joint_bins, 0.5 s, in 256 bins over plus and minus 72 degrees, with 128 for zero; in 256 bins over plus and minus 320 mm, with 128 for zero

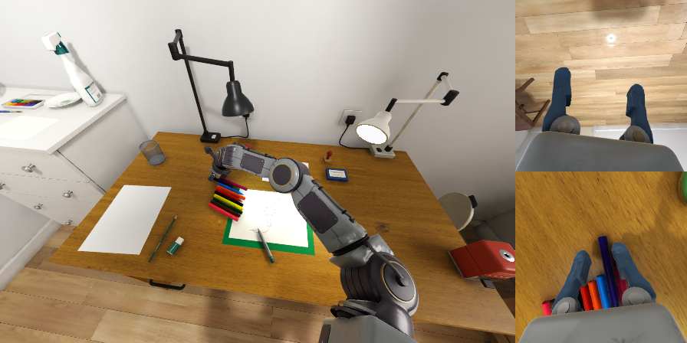R joints 104 32 36 44 27 -28 124, 609 -395 788, 53 4 -85, 5 -100 -1, 28. L joints 156 28 50 108 68 -51 75, 348 178 975, 3 -5 -100, -100 -6 -3, 72. Torso joints 407. Base. Head -60 49. Camera 199 -68 1368, 33 -57 -75, -87 -50 0

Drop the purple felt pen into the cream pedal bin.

128 128 128 129 128 129 128 99 128 128 128 128 128 128 128 255 128 128 128 128 128 128
